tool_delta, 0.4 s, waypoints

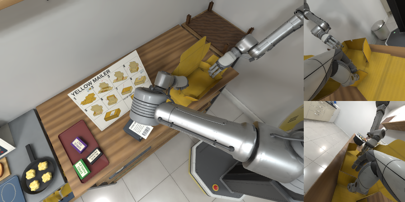R 371 847 589, -25 97 -2, -82 -22 -54, 47, tips 13 19 134, 25 83 135, 6 83 135, -11 83 132. L 135 863 494, -1 97 25, -98 5 -21, 0, tips 17 -42 133, 22 -56 135, 7 -55 134, -11 -54 130. Base. Camera 916, -4 90 43, 100 5 0

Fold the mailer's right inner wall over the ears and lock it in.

R509480542518502490501t500499500i500499500m500500500r500500500 L502501504500501500501t499473488i500516493m499507496r500505498 B500500500
